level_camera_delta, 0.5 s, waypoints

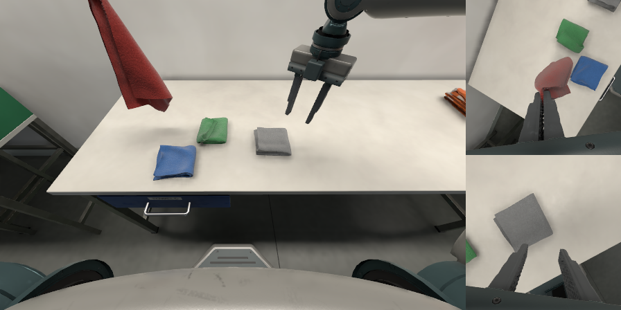R 202 298 389, 0 100 0, 77 0 -63, 55. L -293 35 451, -1 97 24, 57 20 -80, 3. Base. Head 0 52. Camera 1288, 0 79 61, 100 0 0

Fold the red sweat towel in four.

R500500501500500500500 L514492490500508501497 B500500500 E497498
